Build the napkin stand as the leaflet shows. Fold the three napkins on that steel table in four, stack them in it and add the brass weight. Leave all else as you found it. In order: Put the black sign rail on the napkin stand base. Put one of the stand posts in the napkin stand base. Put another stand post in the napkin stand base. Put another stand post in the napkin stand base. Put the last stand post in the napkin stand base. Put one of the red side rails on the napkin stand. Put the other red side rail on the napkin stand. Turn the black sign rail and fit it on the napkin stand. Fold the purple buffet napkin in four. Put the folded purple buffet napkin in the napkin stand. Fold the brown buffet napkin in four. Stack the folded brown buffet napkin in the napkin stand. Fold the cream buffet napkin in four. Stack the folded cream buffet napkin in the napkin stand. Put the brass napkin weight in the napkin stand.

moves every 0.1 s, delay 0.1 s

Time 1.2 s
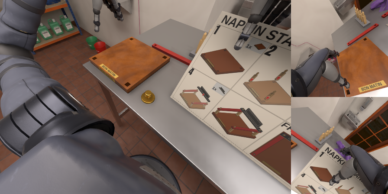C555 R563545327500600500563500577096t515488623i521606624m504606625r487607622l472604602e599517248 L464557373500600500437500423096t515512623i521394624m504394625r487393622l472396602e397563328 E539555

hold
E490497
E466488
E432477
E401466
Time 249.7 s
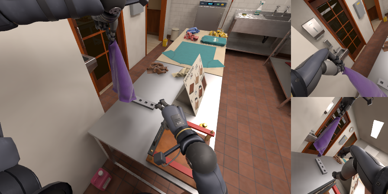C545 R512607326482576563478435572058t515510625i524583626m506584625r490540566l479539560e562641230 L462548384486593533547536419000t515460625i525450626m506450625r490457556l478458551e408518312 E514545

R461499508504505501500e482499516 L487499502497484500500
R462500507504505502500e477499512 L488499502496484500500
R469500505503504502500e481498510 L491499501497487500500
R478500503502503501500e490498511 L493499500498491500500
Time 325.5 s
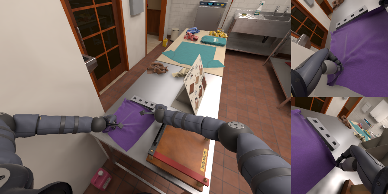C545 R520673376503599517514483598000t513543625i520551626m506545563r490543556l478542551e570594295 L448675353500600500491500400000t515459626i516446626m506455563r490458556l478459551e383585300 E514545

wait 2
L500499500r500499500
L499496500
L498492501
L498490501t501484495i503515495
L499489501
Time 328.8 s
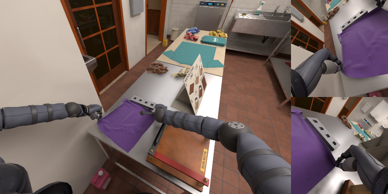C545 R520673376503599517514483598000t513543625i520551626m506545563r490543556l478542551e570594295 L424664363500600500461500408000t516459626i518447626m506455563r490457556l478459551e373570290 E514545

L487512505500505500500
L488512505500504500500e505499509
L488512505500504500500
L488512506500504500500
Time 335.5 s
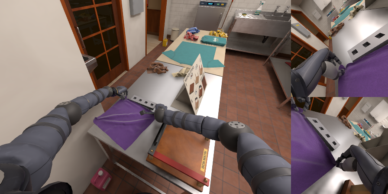C545 R520673376503599517514483598000t513543625i520551626m506545563r490543556l478542551e570594295 L459672420511597521454524415009t515471625i515437625m506456574r490460566l479460560e425597321 E514545

hold
hold
hold
hold
hold
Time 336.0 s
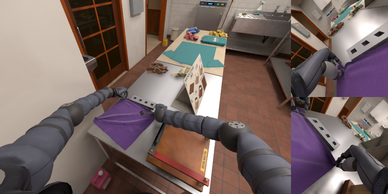C545 R520673376503599517514483598000t513543625i520551626m506545563r490543556l478542551e570594295 L459674420511597521454524415009t515471625i515437625m506456574r490460566l479460560e426598321 E514545

Lt500495500i500504500
Lt500494500
Lt500494500i501505500
Lt500495500i501505500
Lt500495500i501505500
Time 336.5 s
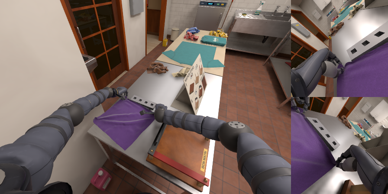C545 R520673376503599517514483598000t513543625i520551626m506545563r490543556l478542551e570594295 L459674420511597521454524415001t515465625i516441625m506456574r490460566l479460560e426598321 E514545

Lt500495500i500505500
Lt500495500i500505500
Lt500494500i501505500
Lt500493500i501506499
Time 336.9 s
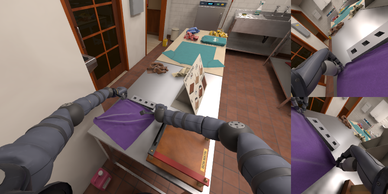C545 R520673376503599517514483598000t513543625i520551626m506545563r490543556l478542551e570594295 L459674420511597521454524415000t515460625i516446626m506456574r490460566l479460560e426598321 E514545

Lt500493499i501507498
Lt500494498i501507498r500500499l500500499
Lt501487496i502513496m500500498r500500497l500500498
Lt502484494i503517494m500500497l501500497
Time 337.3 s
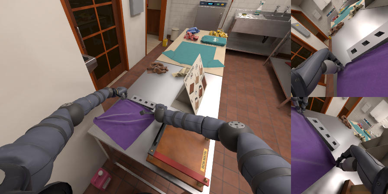C545 R520673376503599517514483598000t513543625i520551626m506545563r490543556l478542551e570594295 L459674420511597521454524415000t515460626i516447626m506456574r490460566l479460559e426598321 E514545

Lm500500497r500500497
Lm500500497r500500497l501499497
Lm500500497r500500497
Lm500500497r500500497l500500498
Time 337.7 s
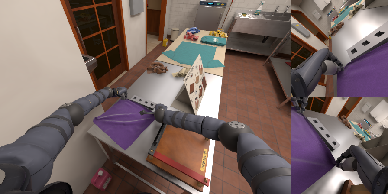C545 R520673376503599517514483598000t513543625i520551626m506545563r490543556l478542551e570594295 L459674420511597521454524415000t516461626i518449626m506456570r490460562l479460556e426598321 E514545

Lm500500497r500500497l500500498
Lm500500497l500500498
Lm500500497r500499497l500499498
Lm500500497l500499498
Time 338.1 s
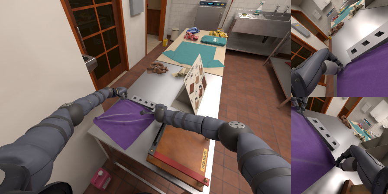C545 R520673376503599517514483598000t513543625i520551626m506545563r490543556l478542551e570594295 L459674420511597521454524415000t516461626i519449626m506456566r490460559l479460553e426598321 E514545

hold
Lm500499498r499499499l500499498
hold
Lr499499499
Lr500498499
hold
L500499500
R500497499 L499496499
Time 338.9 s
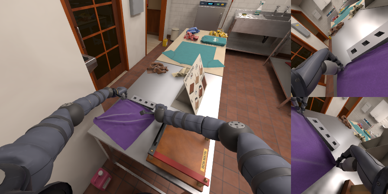C545 R520673376503599517514483598000t513543625i520551626m506545563r490543556l478542551e570594295 L459674420511597521454524415000t516461626i519449626m506455563r490457556l478458550e426598321 E514545

R500493499 L499493498
R500489500 L498489497500501500500
R500487499e504490503 L497486495500502500500e481485501
R500486499 L496484495
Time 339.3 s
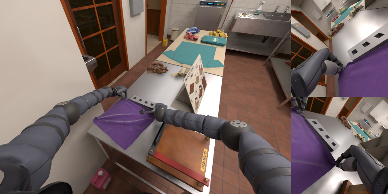C545 R520670376503599517514483598000t513543625i520551626m506545563r490543556l478542551e571593295 L459671420511597521453524415000t516461626i519449626m506455563r490457556l478458550e422596321 E514545

R500486499 L496484494500501499500
R499486497 L496484493500502499500
R498484496 L495483492500502500500
R495479491500499501500 L493478487499502501500
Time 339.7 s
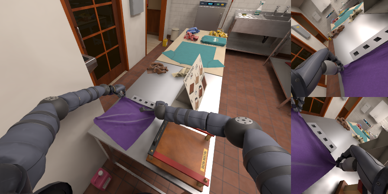C545 R520665376503599517514483598000t513543625i520551626m506545563r490543556l478542551e573589296 L457666417512597521452524416000t516461626i519449626m506455563r490457556l478458550e413589321 E514545

R493474486499498502500e513485502 L490473482499503501500
R492471483498497502500e513482502 L488471478499503501500e469465492
R491472481498497501500e512484501 L488471476498503500500e472467490
R490472481499497502500e511486500 L488471477498503500500e473472487
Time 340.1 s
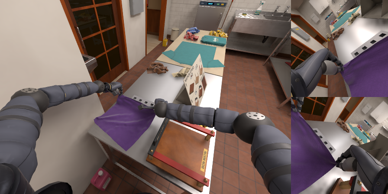C545 R517654370500599516512484598000t513543625i520551626m506545563r490543556l478542551e579583297 L453654410512597520448523418000t516461626i519449626m506455563r490457556l478458550e401576319 E514545

R490473481499498502500e510486500 L488472477498503501500
R490472481498498502500e509487500 L488472477498503501500
R491472481498497502500e509486500 L488472477499503501500
R491473481498497502500e506485501 L488472477499503501500
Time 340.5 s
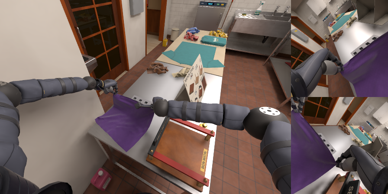C545 R512642362497599514509486599000t513543625i520551626m506545563r490543556l478542551e583578297 L447642400511598517445521419000t516461626i519449626m506455563r490457556l478458550e390565312 E514545

R490473481499497502500e505485501 L488472477498503500500
R490474480499497502500 L488473477498503500500
R490474480498497502500 L487473477498503501500
R488474479498497502500 L487474476498503501500
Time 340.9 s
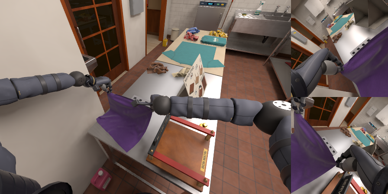C545 R508630353493599512505488599000t513543625i520551626m506545563r490543556l478542551e586571297 L441630390511598515441519421000t516461626i519449626m506455563r490457556l478458550e380560302 E514545

R488475477498497501500 L487475475498503500500
R487476475499497501500 L486476474498502500500
R486477474499497502500e498487502 L486477474497502500500
R486478473498497502500e495486503 L486478473497502500500
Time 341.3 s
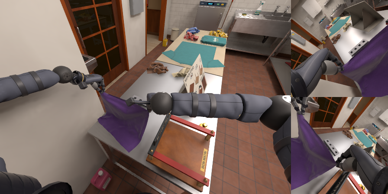C545 R503620345491599510501490600000t513543625i520551626m506545563r490543556l478542551e586567297 L436620381511599513438517423000t516461626i519449626m506455563r490457556l478458550e372559290 E514545

R486478473498496501500 L486478473497502500500e488501472
R486478473499496501500 L485478473497502499500
R486478473499497502500 L485478474498502499500
R486479472498497502500 L485479473497502500500
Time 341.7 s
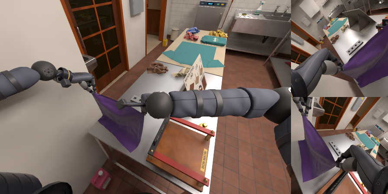C545 R496609332488599508495492600000t513543625i520551626m506545563r490543556l478542551e584561299 L429609367512599508436514425000t516461626i519449626m506455563r490457556l478458550e367559278 E514545

R486478472498496501500 L486478473497502500500
R486479473499496501500 L486478473497502500500
R486479473499497502500 L486478473497502500500
R486478473499497502500 L486478473497502500500
